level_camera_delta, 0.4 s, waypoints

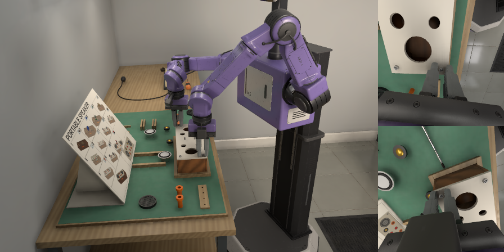R -72 629 1281, 0 100 0, 99 0 -14, 15. L 25 628 1032, 0 100 0, 100 0 -9, 15. Base. Camera 732, -2 45 89, 100 4 0

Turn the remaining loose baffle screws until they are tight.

R500500499500549500485 L500500500500549500485 B500500500
